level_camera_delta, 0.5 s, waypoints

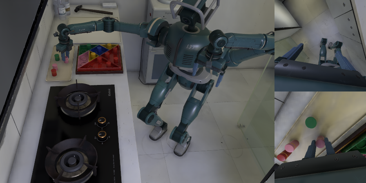R -415 981 1379, -8 100 4, 45 0 89, 29. L 363 727 911, 0 100 0, -79 0 62, 110. Base. Camera 1021, 4 67 74, 100 -6 0

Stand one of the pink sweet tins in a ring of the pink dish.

R510467502500500500497 B500500500
